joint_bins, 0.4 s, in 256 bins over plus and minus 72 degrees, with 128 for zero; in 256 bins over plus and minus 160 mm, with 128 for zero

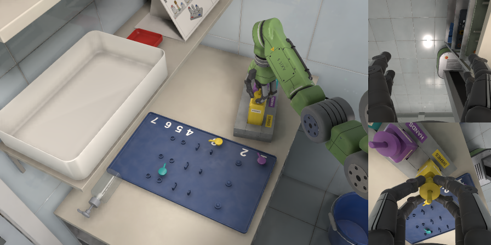R joints 39 -7 77 37 129 136 -63, 432 -484 1018, 0 0 -100, -89 46 0, 11, tips 18 -14 146, 18 14 147, -18 15 146, -18 -14 146. L joints 23 -18 88 40 56 -142 123, 468 360 1043, 0 0 -100, 0 -100 0, 126, tips 18 74 147, 18 -74 147, -18 -74 147, -18 74 147. Torso joints 822. Base. Camera 189 321 1873, 37 -52 -77, -86 -51 -7

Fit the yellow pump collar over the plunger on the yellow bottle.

128 132 114 144 120 139 200 0 128 128 128 128 128 128 128 128 128 128 128 128 128 128 128 128 128 128 128 255 128 128 128 128 128 128 128 128 128 128 128 128 128 128 128 128
